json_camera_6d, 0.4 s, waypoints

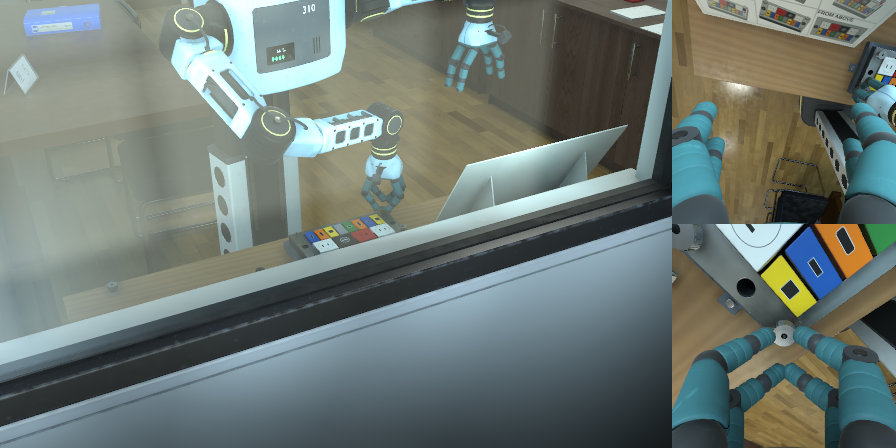R 115 -52 1865, 4 81 58, -97 -12 23, 14, tips 18 -15 130, 19 15 131, -19 6 127, -19 -5 127. L 321 -338 1799, 3 86 51, -81 31 -50, 112, tips 19 66 131, 19 -66 131, -19 -66 131, -19 66 131. Base. Camera 966, -3 -86 -51
{"right": {"position": [0.115, -0.052, 1.865], "rotation": [-0.255, 0.568, -0.782, -0.966, -0.116, 0.230], "gripper": 0.014, "thumb": [0.018, -0.015, 0.130], "index": [0.019, 0.015, 0.131], "middle": [-0.019, 0.006, 0.127], "ring": [-0.019, -0.005, 0.127]}, "left": {"position": [0.321, -0.338, 1.799], "rotation": [0.586, 0.397, -0.706, -0.810, 0.314, -0.496], "gripper": 0.112, "thumb": [0.019, 0.066, 0.131], "index": [0.019, -0.066, 0.131], "middle": [-0.019, -0.066, 0.131], "ring": [-0.019, 0.066, 0.131]}, "base": [0.000, 0.000, 0.000]}

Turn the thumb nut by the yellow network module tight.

{"right": {"position": [0.128, -0.047, 1.855], "rotation": [-0.932, 0.274, -0.236, -0.344, -0.468, 0.814], "gripper": 0.000, "thumb": [0.018, 0.000, 0.124], "index": [0.019, -0.007, 0.120], "middle": [-0.019, -0.005, 0.121], "ring": [-0.019, 0.006, 0.121]}, "left": {"position": [0.321, -0.338, 1.799], "rotation": [0.586, 0.396, -0.707, -0.810, 0.315, -0.495], "gripper": 0.112, "thumb": [0.019, 0.066, 0.131], "index": [0.019, -0.066, 0.131], "middle": [-0.019, -0.066, 0.131], "ring": [-0.019, 0.066, 0.131]}, "base": [0.000, 0.000, 0.000]}
